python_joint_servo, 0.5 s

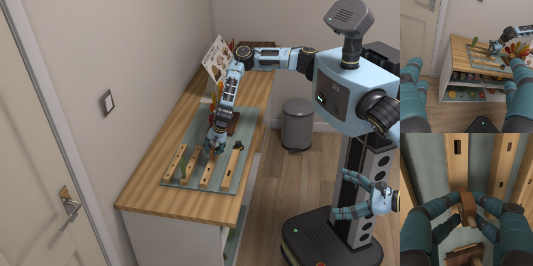R joints 94 41 -118 96 71 -68 95, 532 -240 89, 23 -21 -95, 79 -52 31, 10, tips 19 -14 130, 19 13 131, -19 12 131, -19 -14 130. L joints -34 35 64 117 126 -84 52, 341 395 321, 63 -74 -23, -66 -67 35, 112, tips 19 66 131, 19 -66 131, -19 -66 131, -19 66 131. Torso joints 714. Base. Camera 902 1006 1125, -20 -79 -58, -94 32 -10
right.servo_j([1.648, 0.720, -2.054, 1.670, 1.246, -1.192, 1.659])
right.gripper.move(0.010)
right.move_thumb(0.019, -0.014, 0.130)
right.move_index(0.019, 0.013, 0.131)
right.move_middle(-0.019, 0.012, 0.131)
right.move_ring(-0.019, -0.014, 0.130)
left.servo_j([-0.595, 0.614, 1.121, 2.047, 2.194, -1.470, 0.902])
left.gripper.move(0.112)
left.move_thumb(0.019, 0.066, 0.131)
left.move_index(0.019, -0.066, 0.131)
left.move_middle(-0.019, -0.066, 0.131)
left.move_ring(-0.019, 0.066, 0.131)
torso.move(0.714)
base.move(0.000, 0.000, 0.000)

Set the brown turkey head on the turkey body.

right.servo_j([1.689, 0.735, -2.050, 1.696, 1.271, -1.218, 1.650])
right.gripper.move(0.000)
right.move_thumb(0.019, 0.016, 0.113)
right.move_index(0.019, -0.030, 0.097)
right.move_middle(-0.019, -0.029, 0.097)
right.move_ring(-0.019, 0.027, 0.100)
left.servo_j([-0.595, 0.615, 1.122, 2.048, 2.194, -1.470, 0.904])
